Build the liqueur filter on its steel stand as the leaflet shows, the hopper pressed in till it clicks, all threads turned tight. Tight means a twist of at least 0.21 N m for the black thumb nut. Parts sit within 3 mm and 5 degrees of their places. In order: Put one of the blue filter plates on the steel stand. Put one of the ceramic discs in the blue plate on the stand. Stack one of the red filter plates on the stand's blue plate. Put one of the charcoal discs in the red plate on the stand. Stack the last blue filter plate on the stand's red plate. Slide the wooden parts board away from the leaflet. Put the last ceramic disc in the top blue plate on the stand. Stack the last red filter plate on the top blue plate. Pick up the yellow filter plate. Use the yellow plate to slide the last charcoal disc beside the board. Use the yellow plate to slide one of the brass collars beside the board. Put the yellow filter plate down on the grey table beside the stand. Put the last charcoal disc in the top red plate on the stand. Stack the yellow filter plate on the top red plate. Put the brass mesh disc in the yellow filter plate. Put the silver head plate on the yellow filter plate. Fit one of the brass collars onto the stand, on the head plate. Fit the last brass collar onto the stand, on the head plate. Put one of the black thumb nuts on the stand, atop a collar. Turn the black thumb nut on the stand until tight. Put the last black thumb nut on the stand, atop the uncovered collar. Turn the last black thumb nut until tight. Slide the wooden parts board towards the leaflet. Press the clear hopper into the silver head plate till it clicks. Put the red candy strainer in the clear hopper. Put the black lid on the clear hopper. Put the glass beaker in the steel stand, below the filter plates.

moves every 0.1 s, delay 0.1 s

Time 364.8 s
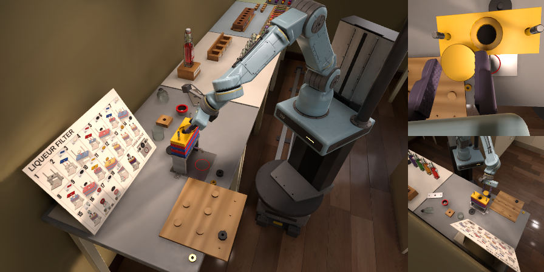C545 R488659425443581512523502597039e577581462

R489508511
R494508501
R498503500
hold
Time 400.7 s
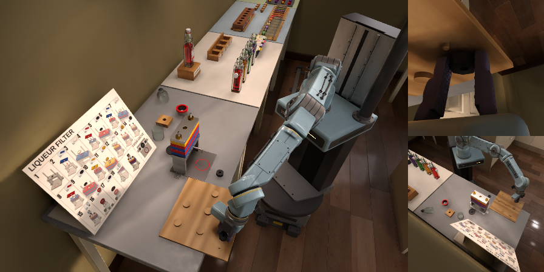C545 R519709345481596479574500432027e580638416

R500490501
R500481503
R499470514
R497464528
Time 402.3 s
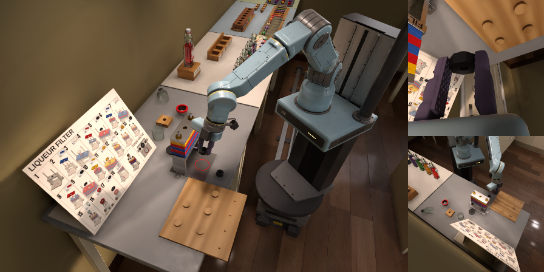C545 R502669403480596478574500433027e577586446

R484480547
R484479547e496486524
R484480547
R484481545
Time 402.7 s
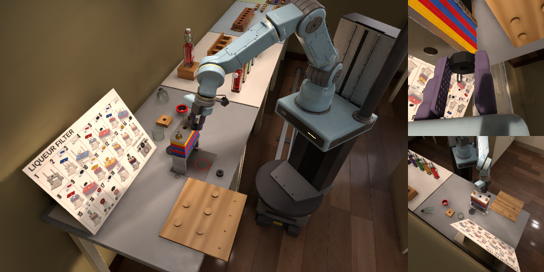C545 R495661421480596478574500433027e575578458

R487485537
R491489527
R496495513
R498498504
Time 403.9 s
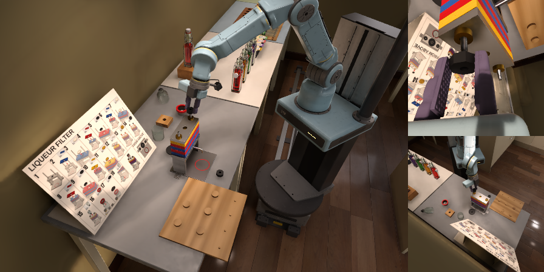C545 R491659440481595477578500437027e572574469

R501505501500486500500
R501504501500489500500
R500502500500494500500
R500500500
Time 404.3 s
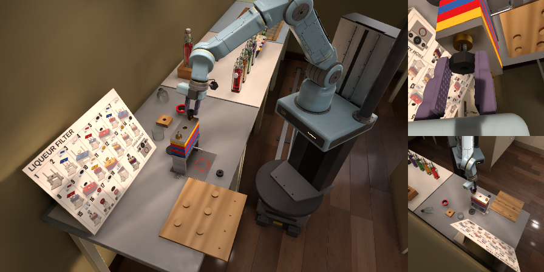C545 R491661441486595474588500452027e569575472

hold
hold
R500503500
R500506500
R500507500
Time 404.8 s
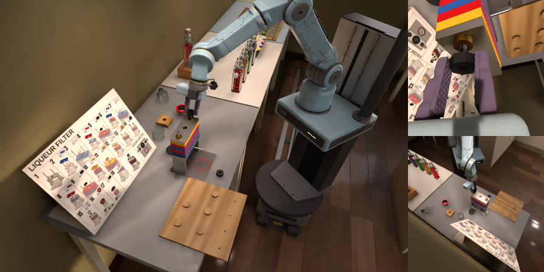C545 R491661441486595474588500452027e568575473

R500505500
hold
hold
R500502500500500500510
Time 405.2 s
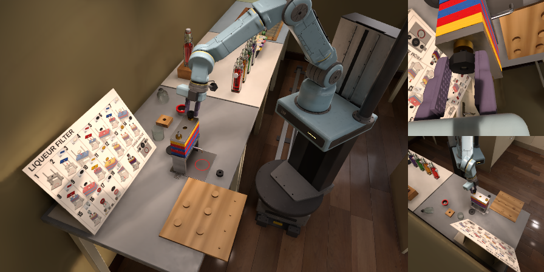C545 R491662441486595474588500452027e568576473

R500501500501500499508
R500501499508500496500
R500499499514500493500
R501499498517500491500
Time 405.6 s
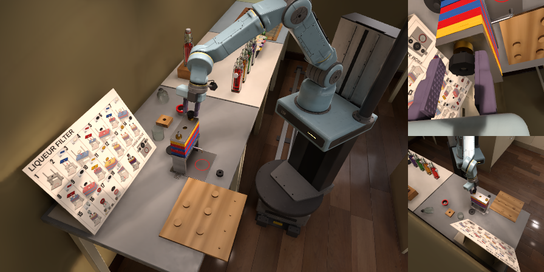C545 R491663441490598481588500452035e568577471

R501499499517500491500
R500499499511500494500
R500500499
hold
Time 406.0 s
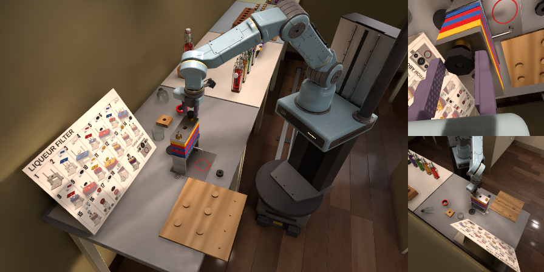C545 R492662440500600500588500452035e565584462

hold
R501500501500491500500
R501500503500481500500
R501500504500471500500
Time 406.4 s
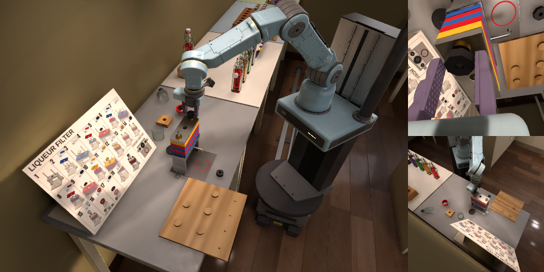C545 R492662441500600500592500461035e565584462

R501500505500462500500e498496511
R500500506500459499500e497497511
R500500506500462499500
R498500503500477500500
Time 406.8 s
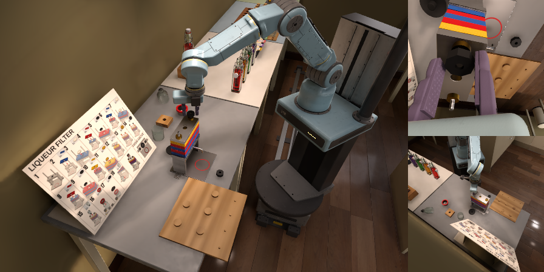C545 R492662443500600500599500515035e564582467

R498500501500491500486
R498500499
hold
R500500500
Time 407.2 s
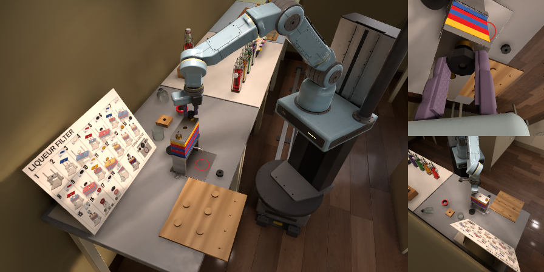C545 R491662443500600500596500530027e563582469

R500500499500503500500
R500500499500512500492
R500500497500524500500
R500500496500539501500
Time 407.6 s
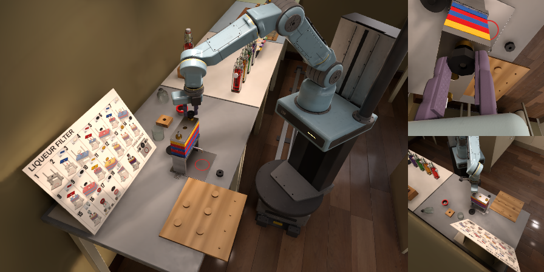C545 R491662443500600500598500517027e563582468

R499500494500551501500
R498500494500554501500
R496500495500556501500
R495500496500557502500e504510479
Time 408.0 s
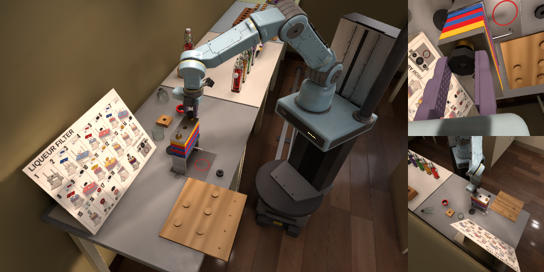C545 R491662440501600500584499445027e564584462

R494500497501555502500e504511479
R494500498501555502500e502512481
R493500500501556501500e501513482
R493499501501556501500e501514483
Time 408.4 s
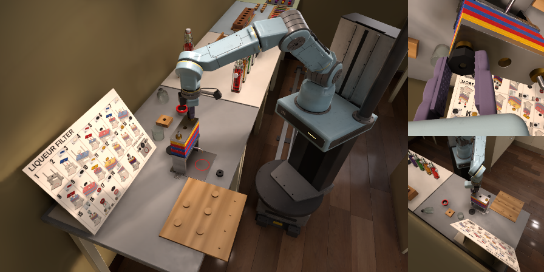C545 R489663439501600499515499401027e566589454

R493499503501556501500
R494499504501555501500
R495499505501555501500
R496499506501555501500
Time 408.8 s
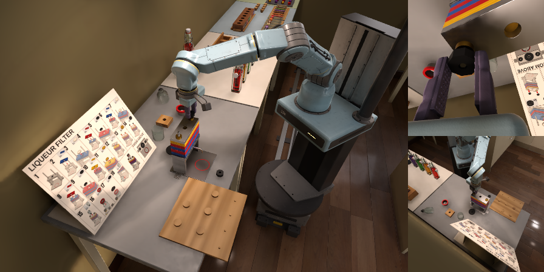C545 R486663439500600499437499423027e565595448

R497499507501556501500e501516484
R498499508501555501500
R500499508501556501500
R501499508501556500500
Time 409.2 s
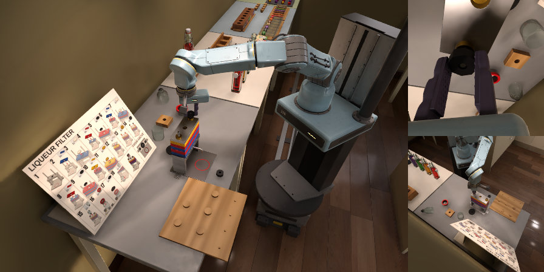C545 R485663442500600499400500496027e566601442

R503499508501555500500
R504499507501555501500e503518485
R505498506501555501500e503520484
R506498505501556501500
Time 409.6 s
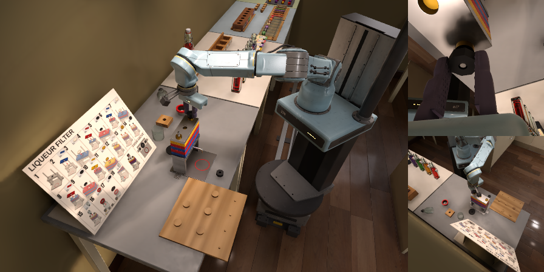C545 R485663444500600499423500563027e566608436

R507498504501553501500
R505498502501533501500
hold
R501498501500501500500
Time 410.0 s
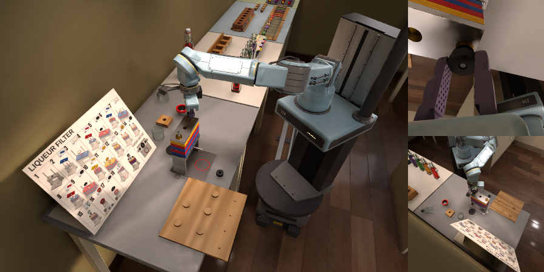C545 R487663445500600500482500598027e568615431

hold
R501498501500499500510
R501499500500499500508
R500501500
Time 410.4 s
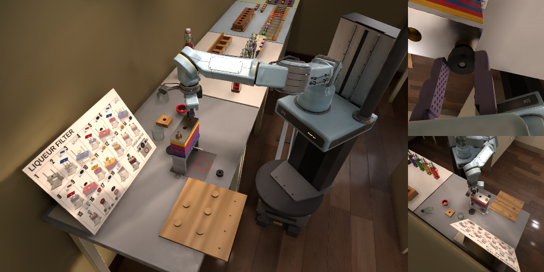C545 R487663445500600500484500599030e568615431

R499502501
R499502502500498500500
R498501502500489500500
R496500500500477500500
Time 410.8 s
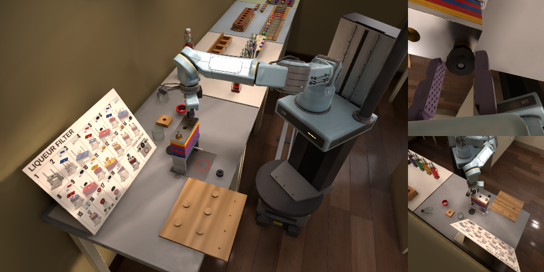C545 R487663446500600500482500598035e567615431

R495500498500463499500
R494500497501451499500e496486512
R494500495500446500500e496486512
R495500494500446500500
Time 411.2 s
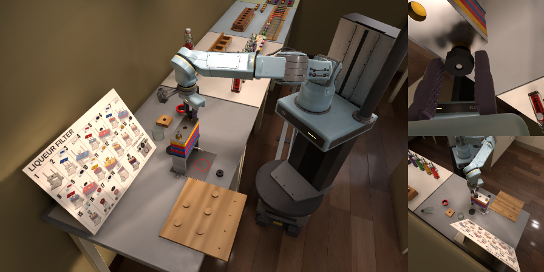C545 R485663445500600500435500576035e566610435

R497500494500446499500
R498500492500446499500
R499500492500445499500
R501500492500446499500
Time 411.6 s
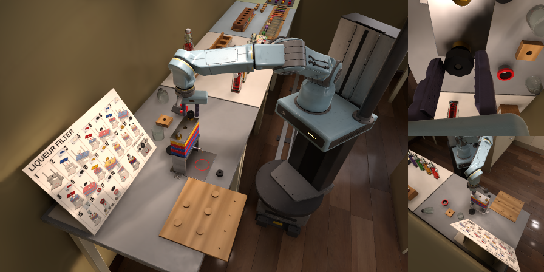C545 R483663442500600500400500505035e565603441

R503500493500446500500e501488509
R505500494500445500500e503488507
R506500495501445499500e502487510
R506500496501446499500e501486512
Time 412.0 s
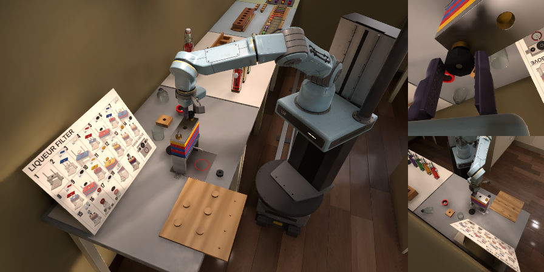C545 R485663439500600500436500424035e565598445

R507500497500446499500e502485513
R508500498500446499500e502485514
R508500500500445500500e502485515
R508500502500447500500e502486516
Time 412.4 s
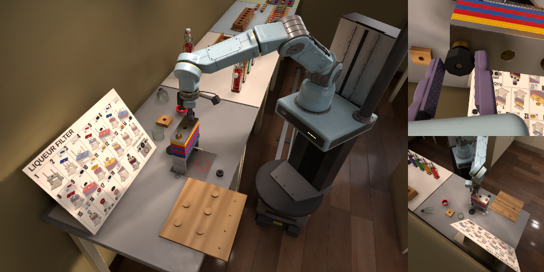C545 R488663438500600500502500400035e565592451

R507500503500446499500e500487517
R506500505500445499500e499488518
R505500506500445499500e498489519
R504500507500446499500e497491519
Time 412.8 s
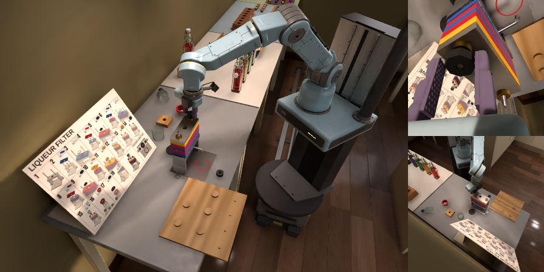C545 R491663440500600500581500441035e565586459

R502500508500445500500e496492519
R501500507500450500500
R500499504500470500500
R498500501500490500486
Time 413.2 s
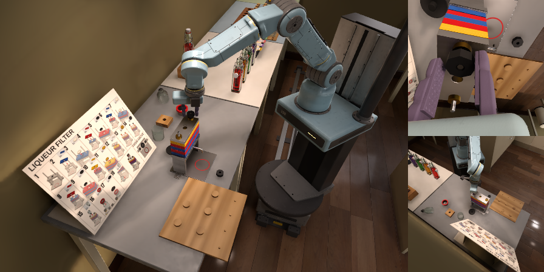C545 R492663442500600500599500512035e564582467

hold
R498500500
hold
R498500500500502500500
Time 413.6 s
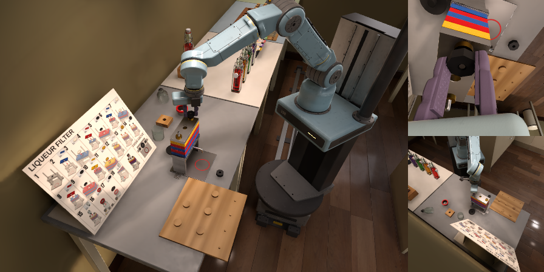C545 R491663442500600500599500516027e563583468

R499500499500512500492
R499500497500526500500
R498500496500542500500
R497500495500553501500
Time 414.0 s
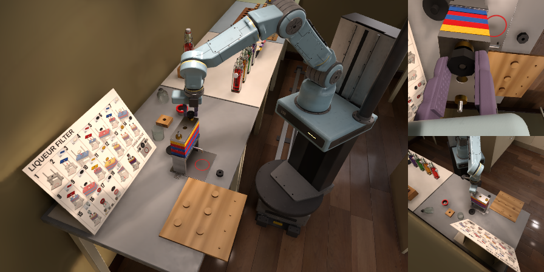C545 R491663442500600500600500490027e563583466

R496500495500558501500
R494500495500559501500e503511478
R493500497500560501500e503512478
R493500498500560502500e502513480
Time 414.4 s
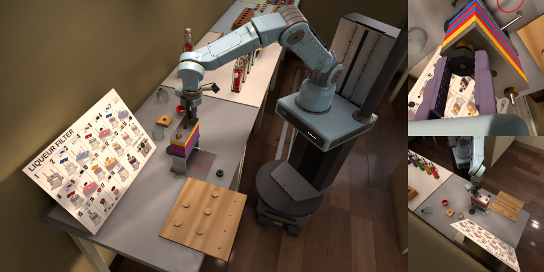C545 R490663439501600500557500418027e565587458

R492500499500558502500e502513482
R492499501501560502500
R493499502501559501500
R493499504501558501500
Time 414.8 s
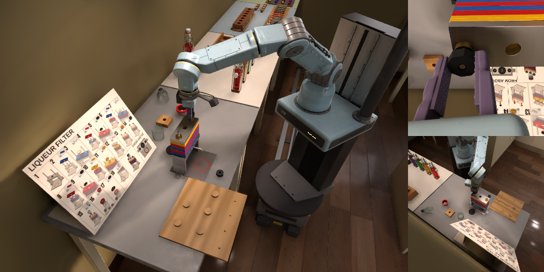C545 R487663439501600499473500404027e565592450

R494499505501559501500
R495499506501559501500
R496499506501559501500e503518483
R498499507501559501500
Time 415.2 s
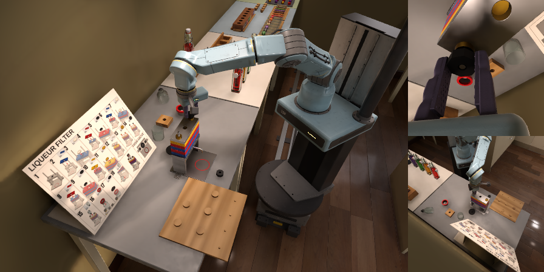C545 R485664440501600499414500449027e565598445

R499499507501559501500
R501499507501560501500
R502499506501559501500
R503498505501558501500
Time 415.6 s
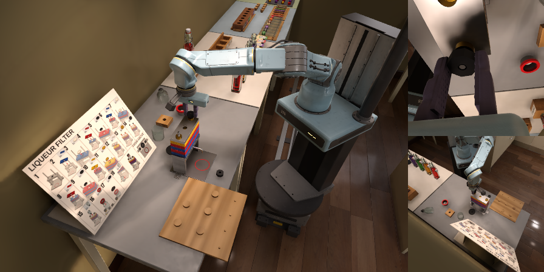C545 R485664443501600499410501544027e566606439

R504498504501559501500e504522483
R505498503501559501500
R506498502501559501500
R506498500501559502500
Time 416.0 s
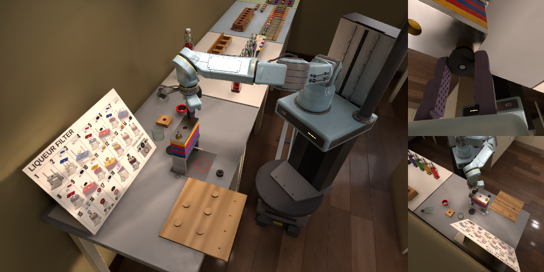C545 R487664445501600499466501594027e567614432

R506498499501559501500
R505498497501554501500
R503498498501534501500
R500498499501512501500
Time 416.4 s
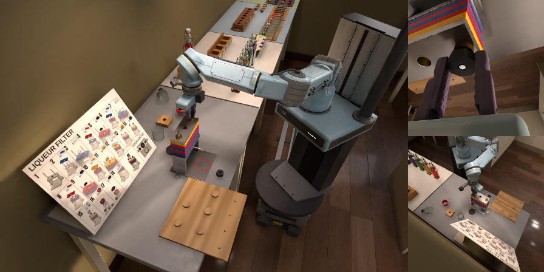C545 R490664445500600499554501584027e568623427

hold
hold
R500499500501500500510
R500499500501500500508
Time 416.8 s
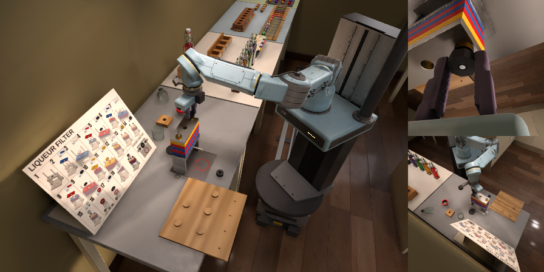C545 R490664445500600499558500581027e568625426

R500499501
R501499502500497501500
R500499503500488500500e500498501
R498500503500476500500
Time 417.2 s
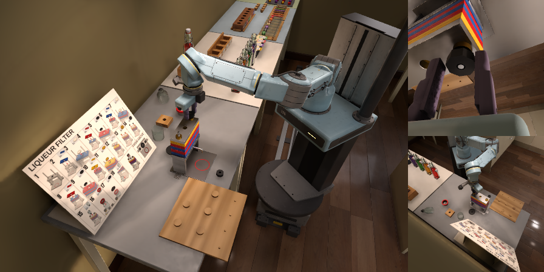C545 R490664445500600500557500582035e569625426

R494501503501462500500
R493500502501451499500
R492500501500447499500
R492500499500446499500
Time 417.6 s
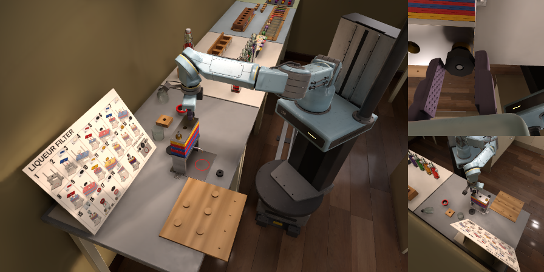C545 R488664446500600501497499600035e568619429

R493500497500446499500
R493499496500445499500e496483514
R494500495500446499500e496486512
R496500494500445499500e497486512
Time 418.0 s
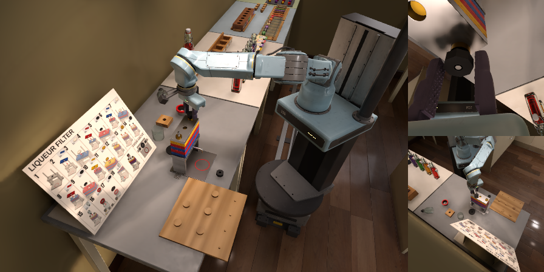C545 R484663445500600500425500566035e566610435

R497500493500446499500
R498500492500446499500
R500500492499446499500
R502500492499445499500
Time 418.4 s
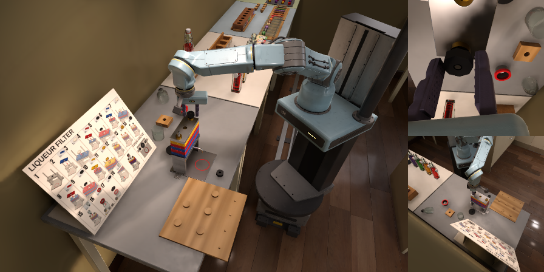C545 R483664442500600500400500490035e564604441

R503500494500446500500
R505500493500446500500e502488509
R506500495500445499500e503488509
R507500496501446499500
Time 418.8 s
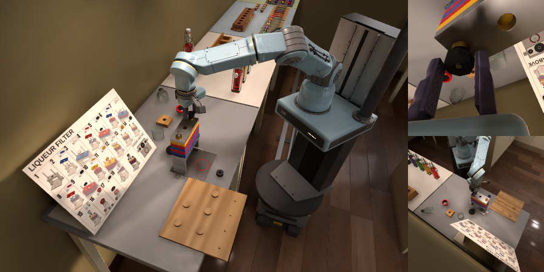C545 R485664439500600500431499427035e565597446

R507500498500446500500
R508500499500446500500
R508500501500446499500
R507500502500446499500
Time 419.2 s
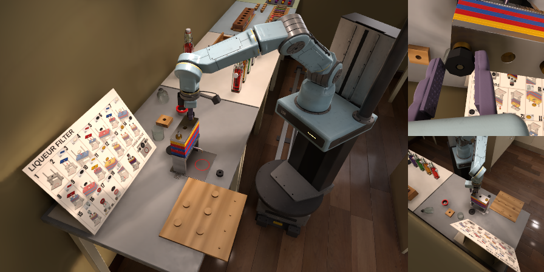C545 R488664438500600500506500400035e565591452

R506500504500445500500
R506500505500449500500e501490514
R503500504500468500500e500495507
R500500502500489500486e499499503
